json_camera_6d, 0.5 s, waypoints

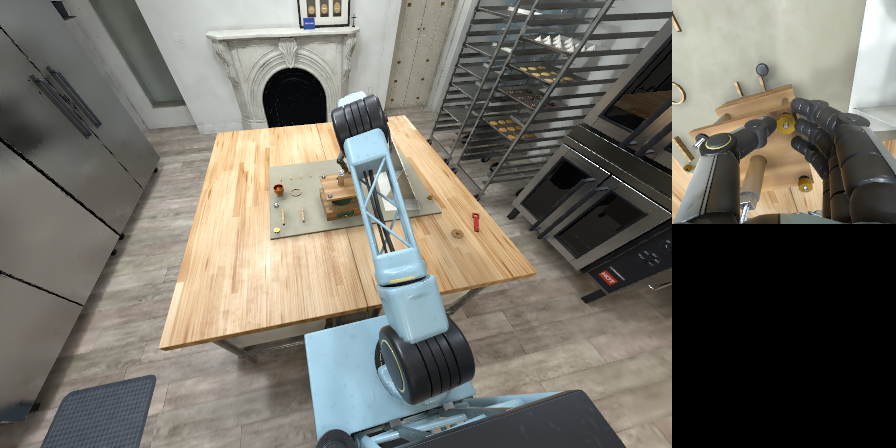R 74 -282 1139, -1 63 77, 100 7 -5, 23, tips 0 -22 176, 30 17 177, 0 24 179, -30 22 177. Base. Camera 1792, 0 -64 -77
{"arm": {"position": [0.074, -0.282, 1.139], "rotation": [0.080, -0.772, 0.630, 0.997, 0.066, -0.046], "gripper": 0.023, "thumb": [0.000, -0.022, 0.176], "index": [0.030, 0.017, 0.177], "middle": [0.000, 0.024, 0.179], "ring": [-0.030, 0.022, 0.177]}, "base": [0.000, 0.000, 0.000]}

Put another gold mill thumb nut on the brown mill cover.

{"arm": {"position": [0.072, -0.281, 1.140], "rotation": [0.788, -0.474, 0.391, 0.615, 0.612, -0.497], "gripper": 0.007, "thumb": [0.000, -0.019, 0.175], "index": [0.030, 0.016, 0.177], "middle": [0.000, 0.016, 0.176], "ring": [-0.030, 0.022, 0.177]}, "base": [0.000, 0.000, 0.000]}
